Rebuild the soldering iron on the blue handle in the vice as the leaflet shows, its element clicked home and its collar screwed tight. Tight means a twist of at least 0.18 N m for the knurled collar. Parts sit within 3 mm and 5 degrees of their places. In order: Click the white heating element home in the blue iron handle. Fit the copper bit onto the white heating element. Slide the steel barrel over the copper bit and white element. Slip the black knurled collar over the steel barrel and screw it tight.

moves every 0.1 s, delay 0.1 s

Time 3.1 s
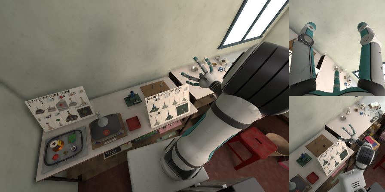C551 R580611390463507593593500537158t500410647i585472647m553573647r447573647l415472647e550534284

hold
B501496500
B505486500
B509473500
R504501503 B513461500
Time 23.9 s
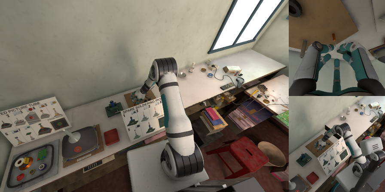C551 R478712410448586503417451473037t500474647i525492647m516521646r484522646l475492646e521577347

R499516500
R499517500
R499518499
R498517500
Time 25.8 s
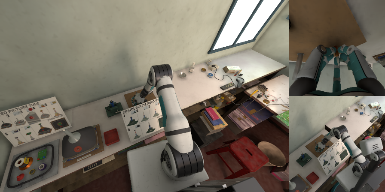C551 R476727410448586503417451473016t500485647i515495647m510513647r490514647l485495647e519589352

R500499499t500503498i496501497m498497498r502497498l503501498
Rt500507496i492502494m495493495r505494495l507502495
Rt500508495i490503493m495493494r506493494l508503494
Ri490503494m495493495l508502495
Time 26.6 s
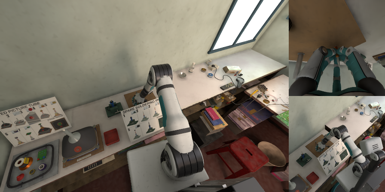C551 R476726410449586503417451473008t500488646i512497646m507509646r493509645l490497645e519588351

R500486500
R500487500
R500491499500500500500i489501494m494493495r505495497
R501494499l507502497
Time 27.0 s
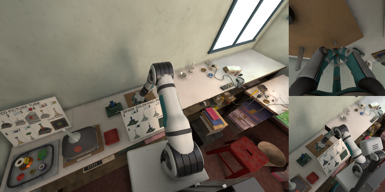C551 R476721410449586504417451473006t500489646i511497646m507509646r493509645l490497645e520584350

hold
hold
hold
hold
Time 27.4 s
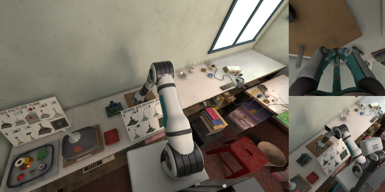C551 R476720410449586504417451473006t500489646i511496646m507509646r493509645l490497645e520583349

hold
R498496499
R495491498500499499500
R487479496501497496500
R480469494501495494500
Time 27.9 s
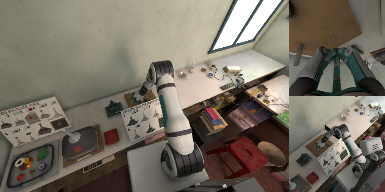C551 R474717409450586503416453472006t500489646i511496646m507509646r493509645l490497646e519582348

R474461492501493493500
R472458492501493493500
R471457492501492493500
R471457492500492493500
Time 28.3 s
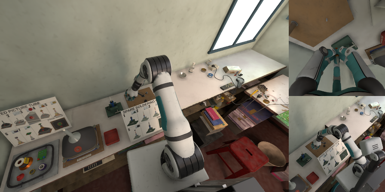C551 R463701407459591500415462463006t500489646i511496646m507509646r493509645l490497646e512571341

R471457492500492493500
R470458493500492493500i489501493m494494495r506496496l507501495
R469461492500492492500
R466465491500492492500
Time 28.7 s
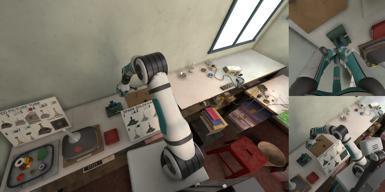C551 R450682404470595496417472453006t500489646i510496646m507509645r494509645l490497645e506564332

R462475489499492493500
R460486489499492493500
R465496491499493494500
R473500493500495496500
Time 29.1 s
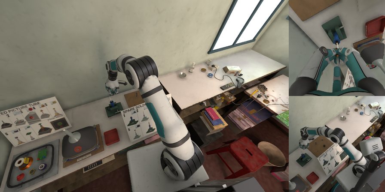C551 R433674400482598492420481443006t500489646i510496646m507509645r494509645l490497645e497565329

R484501495500497498500
R493500496500498500500
R499499498
Rt500507496m494495496r504496497l507501497
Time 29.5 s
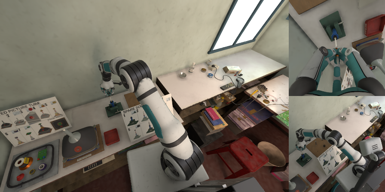C551 R427674398485599491422483440006t500489646i510496646m507509645r494509645l490497645e492570329

hold
hold
hold
hold
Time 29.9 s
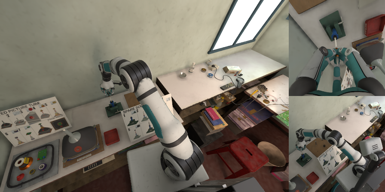C551 R426675398485598491422483440007t500489646i510496646m506510645r493509645l490496645e492570329

hold
hold
R502499500i491503495m496494496r505495496l508501496
hold
